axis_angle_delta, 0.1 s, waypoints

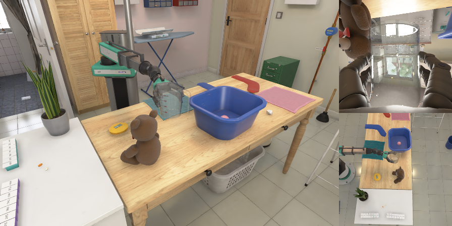R 814 557 191, 88 42 -24, -43 90 0, 100, tips 18 -59 147, 18 57 147, -18 60 147, -18 -61 147. Camera 1659 624 614, -86 -7 -50, -8 100 -1

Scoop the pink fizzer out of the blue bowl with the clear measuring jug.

position: 0.0 0.0 2.0; rotation: -0.23 0.96 -0.12 1.6; gripper: 8.5; thumb: 0.0 2.9 0.0; index: 0.0 -4.3 -0.4; middle: 0.0 -4.3 -0.2; ring: 0.0 4.4 -0.2
